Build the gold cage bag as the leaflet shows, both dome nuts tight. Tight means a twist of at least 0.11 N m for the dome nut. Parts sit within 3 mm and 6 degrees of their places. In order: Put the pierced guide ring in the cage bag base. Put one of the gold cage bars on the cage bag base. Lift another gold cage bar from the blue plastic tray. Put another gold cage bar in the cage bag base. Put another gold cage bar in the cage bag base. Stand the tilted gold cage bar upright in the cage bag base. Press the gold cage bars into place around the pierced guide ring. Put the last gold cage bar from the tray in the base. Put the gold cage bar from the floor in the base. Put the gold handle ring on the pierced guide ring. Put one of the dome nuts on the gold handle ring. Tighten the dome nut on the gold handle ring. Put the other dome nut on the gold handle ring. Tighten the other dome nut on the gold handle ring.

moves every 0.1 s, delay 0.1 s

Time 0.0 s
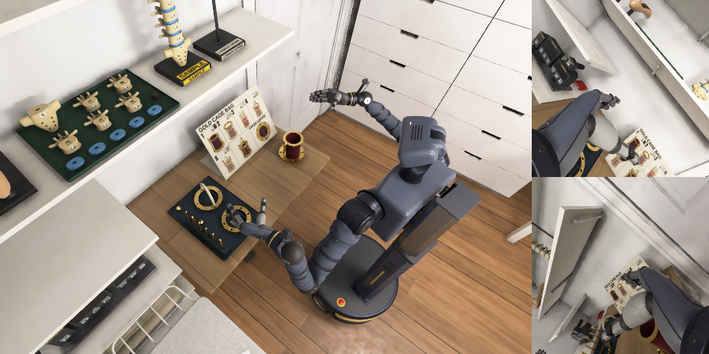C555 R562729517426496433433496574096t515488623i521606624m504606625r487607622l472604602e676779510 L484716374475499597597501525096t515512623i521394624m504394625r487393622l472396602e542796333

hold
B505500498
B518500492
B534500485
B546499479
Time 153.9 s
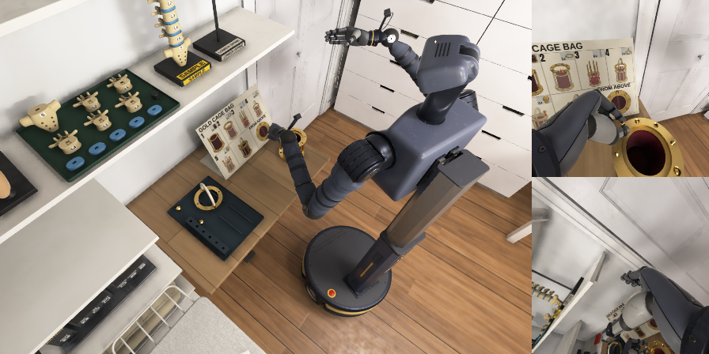C555 R571670546415504447447509584096t515488623i521606624m504606625r487607622l472604602e684712518 L517767503532580551582504442000t516465625i516445626m506456569r490459562l479460556e547753391

L500499499
hold
hold
hold
Lt500498499i500502499
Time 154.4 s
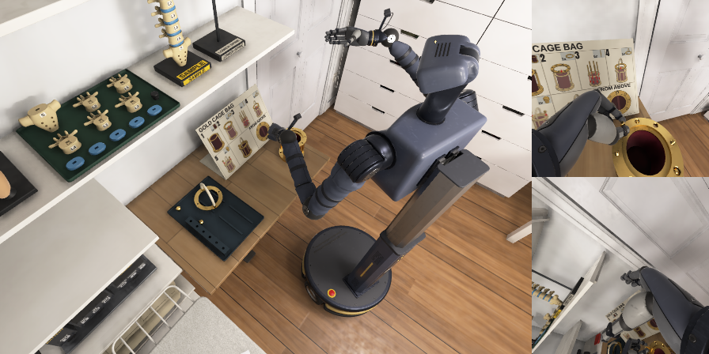C555 R571670546415504447447509584096t515488623i521606624m504606625r487607622l472604602e684712518 L517766503532580551582504442000t516465625i516445626m506456569r490459562l479460556e547753391

Lt499500500i500501500
Lt500502500i500499500
Lt501503500i500497500
Lt501504500i500496500
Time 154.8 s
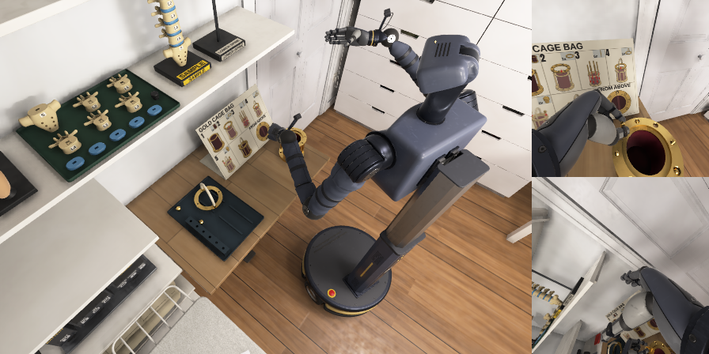C555 R571670546415504447447509584096t515488623i521606624m504606625r487607622l472604602e684712518 L517766503532580551582504442002t515467625i516444626m506456569r490459562l479460556e547753391

Lt500507500i499491500m500500501r500500501l500500501
Lt499510500i499487500m500500502r500500502l500500502
Lt499507499i499490499m500500502
Lm500500502r500500502l500500502
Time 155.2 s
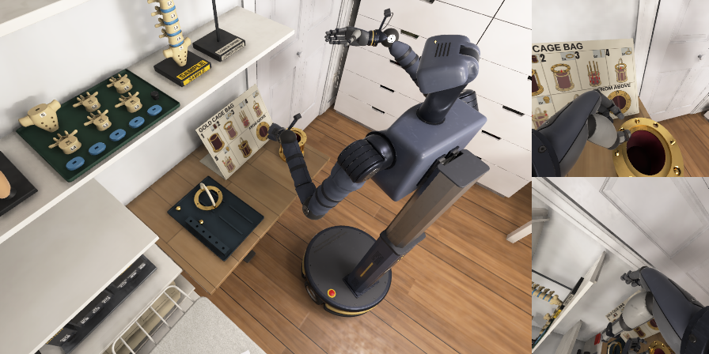C555 R571670546415504447447509584096t515488623i521606624m504606625r487607622l472604602e684712518 L517766503532580551582504442016t515475625i515433626m506456571r490459564l479461557e547753391

Lm500500502
Lm500500502r500500502
Lm500500502l500500501
L500494500
L500482499
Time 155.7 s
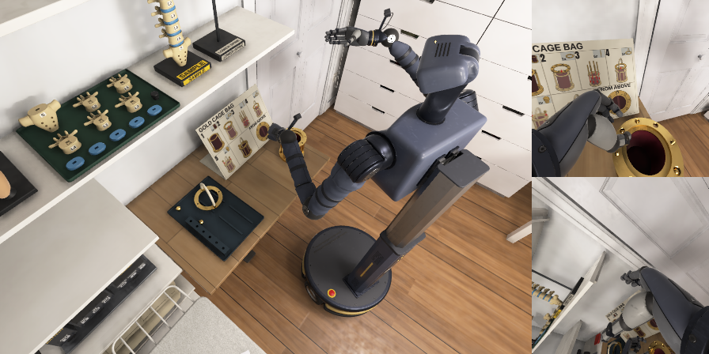C555 R571670546415504447447509584096t515488623i521606624m504606625r487607622l472604602e684712518 L517766503532580551582504442019t515477624i515430625m506456574r491459566l479461559e547753391

L501468498
L503457496
L504457496
L503465496
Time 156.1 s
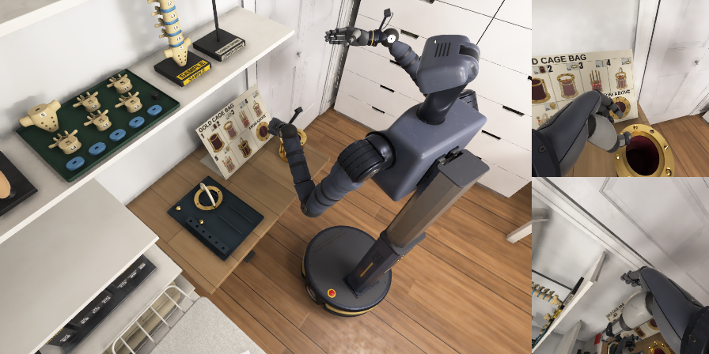C555 R571670546415504447447509584096t515488623i521606624m504606625r487607622l472604602e684712518 L518754502532580551582504443019t515477624i515429625m506457574r490459566l479461560e545752394

L502478497
hold
L500498500
hold
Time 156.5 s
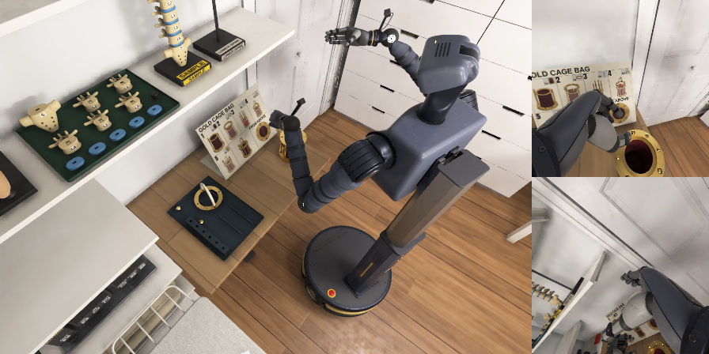C555 R571670546415504447447509584096t515488623i521606624m504606625r487607622l472604602e684712518 L519744501532580551582504443019t515477624i515429625m506457574r490459566l479461560e543751397

hold
B500500498
B500500491
B500500481
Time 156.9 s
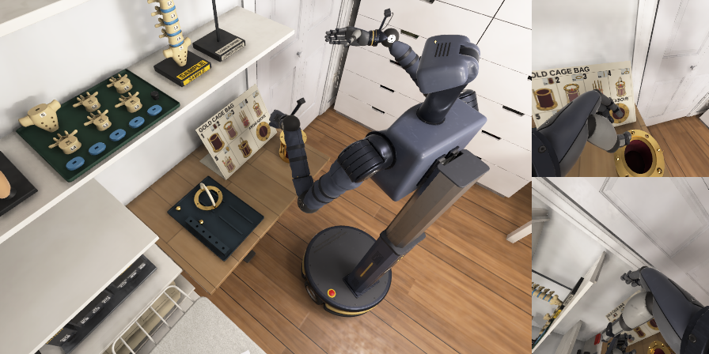C555 R571670546415504447447509585096t515488623i521606624m504606625r487607622l472604602e684712518 L519744502532580551581504442019t515477624i515429625m506457574r490459566l479461560e542751397

B500500471
L502500501 B500500462
R503500501 B500500453
B500500444
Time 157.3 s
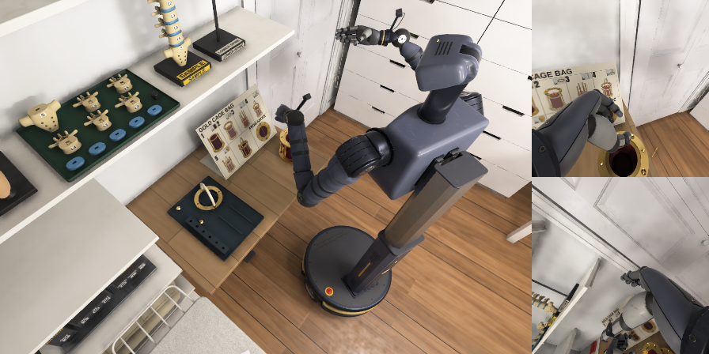C555 R585670550411504455455509589096t515488623i521606624m504606625r487607622l472604602e693712514 L529744511537580547576504435019t515477624i515429625m506457574r490459566l479461560e542751404

B500500437
L501500500 B500500432
R501499499 B500500427
L501499500 B500500422
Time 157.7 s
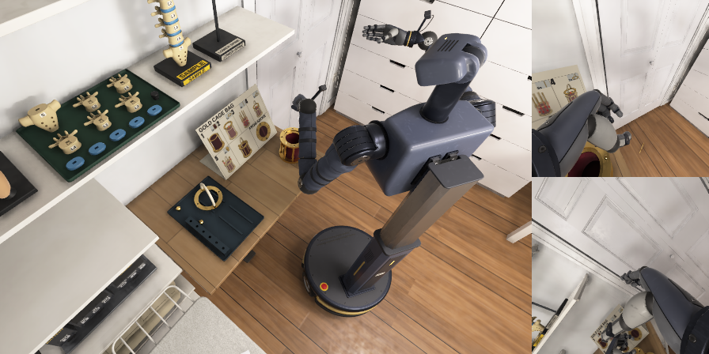C555 R614670556404504473473509596096t515488623i521606624m504606625r487607622l472604602e712712500 L551744528545580540562504422019t515477624i515429625m506457574r490459566l479461560e544751419

L501499500 B500500419
R501500499 B500500418
B500500418
B500500418
